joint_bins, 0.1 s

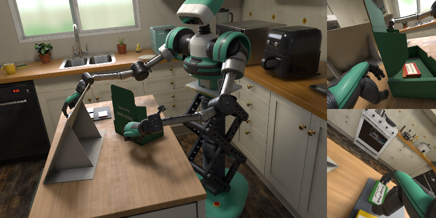R joints 56 28 -25 54 20 -65 30, 689 -377 903, 2 1 -100, 91 -41 1, 65, tips 15 7 125, 24 87 126, 7 86 125, -10 43 56, -22 42 51. L joints 45 23 -22 64 87 -77 -48, 571 122 910, -15 -45 -88, -53 79 -31, 34, tips 15 -22 124, 23 -71 125, 7 -71 125, -10 -40 66, -21 -39 60. Torso joints 294. Base. Camera 1056 1147 1516, -49 -78 -39, -82 56 -8

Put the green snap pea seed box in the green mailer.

120 137 126 155 132 115 137 133 128 128 128 128 128 128 128 128 128 128 128 128 128 128 128 128 128 128 128 128 128 128 90 128 128 128 128 128 128 128 128 128 128 128 128 128 128 128 128 128 128 128
